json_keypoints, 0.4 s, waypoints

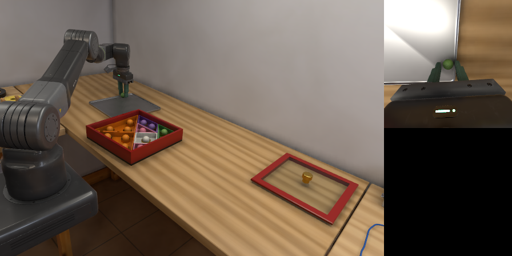R 665 497 25, 3 4 -100, -7 100 3, 35. Base. Camera -121 -704 538, 67 59 -44, 69 -72 9
{"arm": {"points": [661.0, 492.5, 144.9, 667.1, 469.6, 24.2, 663.2, 524.0, 26.0]}, "base": [0.0, 0.0, 0.000]}

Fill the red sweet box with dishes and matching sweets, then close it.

{"arm": {"points": [660.4, 491.8, 144.3, 666.4, 471.3, 23.6, 662.8, 521.8, 25.5]}, "base": [0.0, -0.1, 0.000]}
